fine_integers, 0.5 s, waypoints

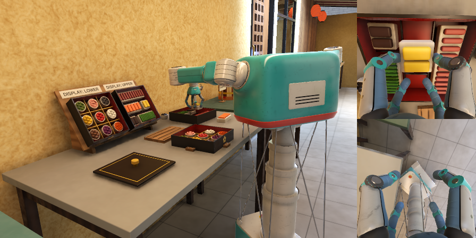R 327 -271 893, 0 -1 -100, -99 -10 0, 80, tips 0 -47 123, 47 0 123, 0 46 123, -46 0 123. L 568 202 863, 0 1 -100, -24 -97 -1, 55, tips 0 43 123, 42 0 123, 0 -26 121, -26 0 121. Base. Camera -928 861 1188, 91 -34 -24, -35 -93 -4
32687,-27066,89323,23304,-20999,43,7954,0,-4666,12308,4697,0,12329,0,4628,12303,-4636,0,12298,56777,20200,86322,-31093,3736,83,5521,0,4289,12296,4201,0,12292,0,-2572,12084,-2570,0,12081,0,0,0

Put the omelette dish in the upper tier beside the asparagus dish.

32675,-27062,89329,23307,-21002,55,7915,0,-4697,12307,4676,0,12330,0,4661,12304,-4579,0,12309,52461,27483,87250,-31086,3865,87,6977,0,4266,12230,4225,0,12240,0,-4085,12262,-4083,0,12259,1,1,-3
